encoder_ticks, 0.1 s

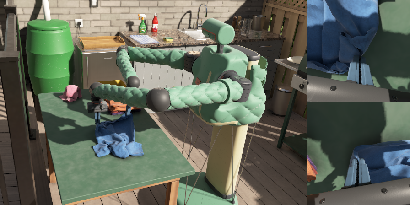R joints 85 52 -93 133 -106 85 -98, 585 -161 896, 14 1 -99, 0 100 1, 3. L joints 96 12 -106 87 -83 75 -24, 788 -136 886, 0 0 -100, 99 -13 0, 3. Torso joints 624. Base. Camera 1232 1521 1856, -40 -81 -44, -91 41 7
3014,2639,989,3560,843,3020,932,3,3143,2187,843,3043,1098,2905,1777,3,624,0,0,2048

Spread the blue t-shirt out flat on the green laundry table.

3014,2639,989,3560,843,3020,932,6,3141,2180,851,3025,1098,2915,1658,1,624,0,0,2048
